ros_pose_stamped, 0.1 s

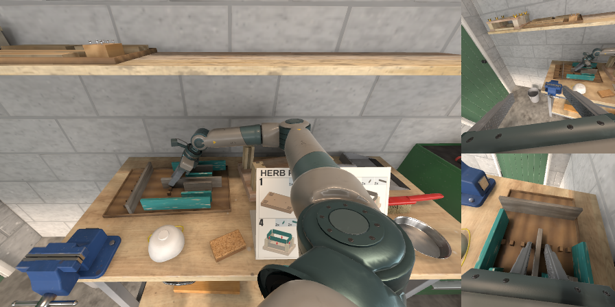R 690 -329 937, 42 40 -82, 69 -72 0, 34. L 332 328 1397, 76 -34 -55, -42 -91 -2, 128. Base. Head -49 35. Camera 112 -66 1490, 54 -62 -57, -75 -66 0
right_pose: {position: {x: 0.6901, y: -0.3292, z: 0.9367}, orientation: {x: -0.884, y: -0.356, z: -0.282, w: 0.111}}
right_gripper: {position: 0.0337}
left_pose: {position: {x: 0.3318, y: 0.3282, z: 1.3968}, orientation: {x: 0.859, y: -0.195, z: 0.464, w: 0.094}}
left_gripper: {position: 0.1280}
base: {forward: 0.0000, left: 0.0000, turn_left: 0.000}
head: {pan: -0.849, tilt: 0.611}

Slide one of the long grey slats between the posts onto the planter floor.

right_pose: {position: {x: 0.6895, y: -0.3289, z: 0.9310}, orientation: {x: -0.884, y: -0.355, z: -0.282, w: 0.110}}
left_pose: {position: {x: 0.3315, y: 0.3285, z: 1.3967}, orientation: {x: 0.859, y: -0.194, z: 0.464, w: 0.094}}
base: {forward: 0.0000, left: -0.0001, turn_left: 0.000}
head: {pan: -0.847, tilt: 0.611}
